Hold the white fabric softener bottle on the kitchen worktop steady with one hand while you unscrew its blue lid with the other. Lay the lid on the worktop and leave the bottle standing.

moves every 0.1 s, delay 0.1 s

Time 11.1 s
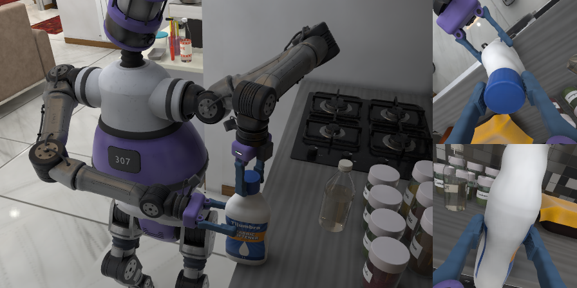C533 R514667414596507474473500404059e386650454 L520638413501600500559500581048e564577479

L499500500500445501500e495494502
L499500500500446501500e499499500
L499500500500446501500e498498501
R501500500 L499500501500445501500e499500500
L499501501500445501500e502503499
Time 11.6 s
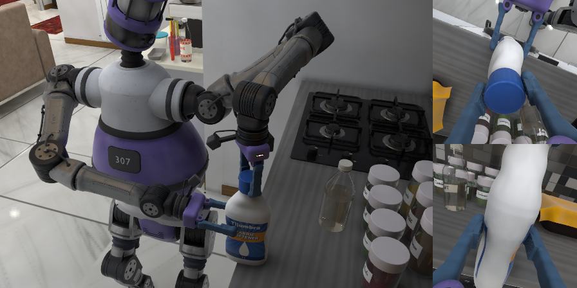C533 R514667414596507473473500404059e386650454 L520637413501600500460501592048e559572481

L499501500500445501500e502502499
L499501500500445501500e499499500
L499501500500446501500e500500500
L499501500500446501500e501501499
L499501500500445502500e501502499
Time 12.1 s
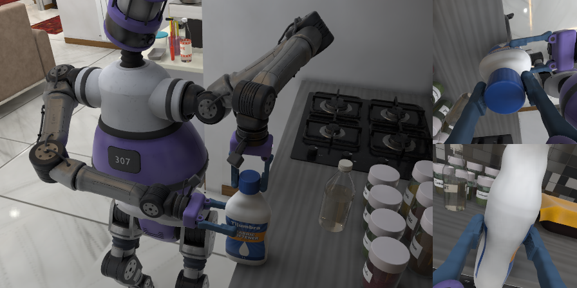C533 R514667414596507473473500404059e386650454 L520637413501600499401501512048e559572481

L499501500500445502500e503504499
L499501500500445501500e502503499
L499502500500445501500e499500500
L499502500500446501500e500501500
L499502500500446501500e501501499
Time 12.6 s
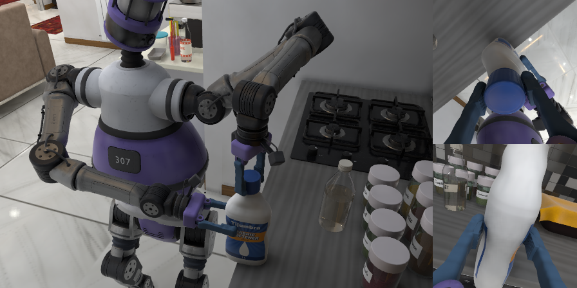C533 R514667414596507473473500404059e386650454 L520637413501600500440500420048e559572481

L499502500500445502500e502501500
L499501500500449501500e500500500
L499497501500469501500e502503500
L500493500500489501500
L500494500e503503499
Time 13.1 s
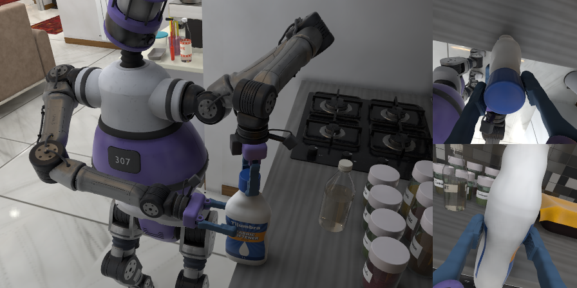C533 R514667414596507473473500404059e386651455 L519636413500600500515500401048e560572481

hold
hold
hold
L500492500
L500484500
